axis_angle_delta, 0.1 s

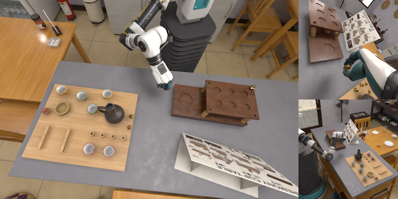R 464 -348 195, 0 0 -100, 91 41 1, 13, tips 15 31 124, 24 58 126, 6 60 125, -10 43 56, -22 42 51. Base. Camera 779 -520 791, -39 13 -91, 25 97 3

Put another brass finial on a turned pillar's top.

position: 0.5 1.2 0.2; rotation: -0.94 0.33 0.10 0.7; gripper: 0.0; thumb: 0.1 1.6 -0.5; index: -0.1 -0.8 -0.2; middle: 0.0 -0.7 -0.3; ring: 0.0 0.0 0.0; little: 0.1 0.0 0.0
base: 1.7 4.6 4.7
